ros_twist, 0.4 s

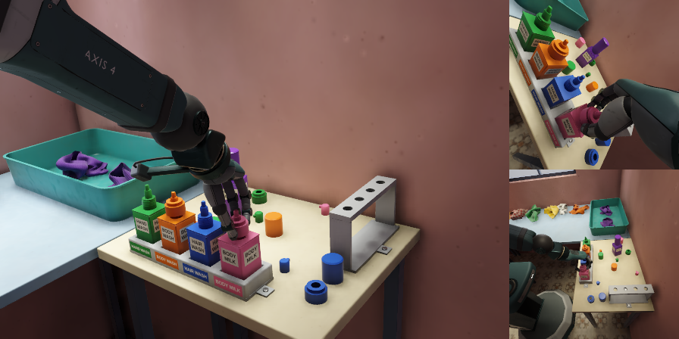R 509 82 914, 7 -16 -99, 92 38 0, 30, tips 14 24 124, 24 69 125, 6 69 125. Base. Camera 7 -395 1269, 71 61 -35, 63 -78 -7

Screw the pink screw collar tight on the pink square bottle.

twist: {linear: {x: 0.001, y: -0.003, z: -0.004}, angular: {x: 1.15, y: 0.03, z: -1.54}}
gripper: {position: 0.015}
thumb: {thumb_x: 0.000, thumb_y: 0.000, thumb_z: 0.000}
index: {index_x: 0.000, index_y: 0.000, index_z: 0.000}
middle: {middle_x: 0.000, middle_y: 0.000, middle_z: 0.000}
cmd_vel: {linear: {x: 0.000, y: 0.000}, angular: {z: 0.000}}
